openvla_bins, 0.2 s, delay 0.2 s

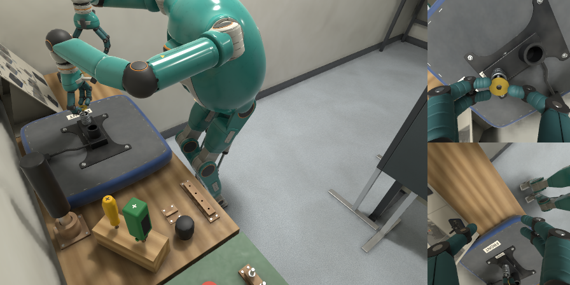R -475 -367 1151, -4 73 68, 100 0 5, 75, tips 0 -47 145, 12 46 147, -12 46 146. L -451 -117 997, -3 74 67, -6 67 -74, 24, tips 0 22 130, 12 -19 130, -12 -19 130. Base. Camera 1523, 4 -73 -68

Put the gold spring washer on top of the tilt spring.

128 128 128 128 128 128 152 128 128 128 128 128 128 128 128 128 128 129 128 128 128 128 19 128 128 128 128 128 128 128 128 128 128 128 128
